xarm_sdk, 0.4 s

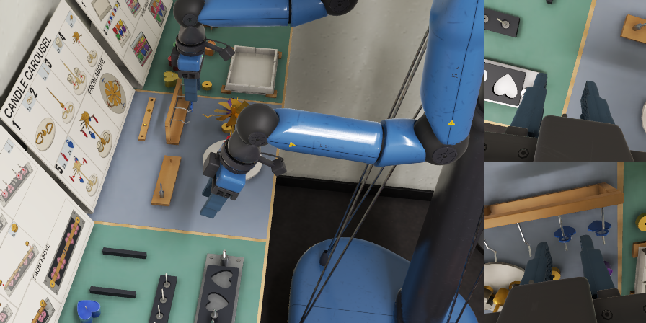R 538 -145 904, 0 0 -100, 0 -100 0, 34. L 436 246 952, 38 3 -92, 8 -100 0, 40. Base. Camera 296 1131 1954, 6 -71 -70, -99 -12 3
right.set_servo_cartesian([537.8, -145.2, 904.4, 179.9, 0.0, 0.3])
right.set_gripper_position(305)
left.set_servo_cartesian([435.9, 245.9, 952.1, 179.8, -22.4, 4.9])
left.set_gripper_position(361)
base.move(0.0, 0.0, 0.0)

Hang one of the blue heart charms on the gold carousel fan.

right.set_servo_cartesian([543.9, -145.5, 870.5, 179.9, 0.0, 0.3])
left.set_servo_cartesian([435.8, 245.8, 952.2, 179.8, -22.4, 4.9])
base.move(-0.1, 0.1, 0.0)
